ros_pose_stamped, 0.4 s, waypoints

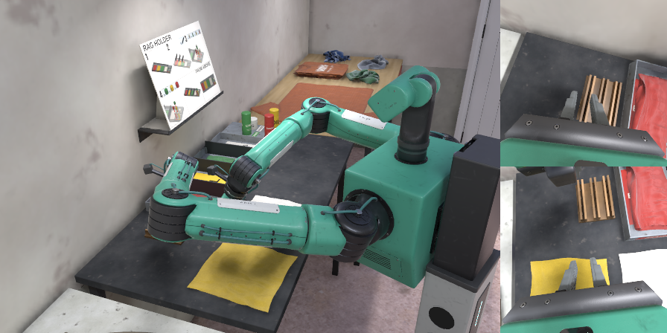R 521 255 121, 41 20 -89, 44 -90 0, 26. L 700 345 119, 44 21 -87, 44 -90 0, 26. Base. Camera -353 1016 922, 61 -64 -47, -73 -68 -3
right_pose: {position: {x: 0.5208, y: 0.2552, z: 0.1211}, orientation: {x: -0.947, y: -0.218, z: -0.228, w: 0.053}}
right_gripper: {position: 0.0255}
left_pose: {position: {x: 0.7001, y: 0.3446, z: 0.1195}, orientation: {x: -0.942, y: -0.220, z: -0.248, w: 0.056}}
left_gripper: {position: 0.0258}
base: {forward: 0.0000, left: 0.0000, turn_left: 0.000}

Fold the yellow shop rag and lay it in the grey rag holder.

right_pose: {position: {x: 0.5214, y: 0.2541, z: 0.1212}, orientation: {x: -0.947, y: -0.218, z: -0.228, w: 0.054}}
left_pose: {position: {x: 0.7005, y: 0.3433, z: 0.1197}, orientation: {x: -0.942, y: -0.219, z: -0.248, w: 0.057}}
base: {forward: -0.0285, left: 0.0509, turn_left: 0.030}
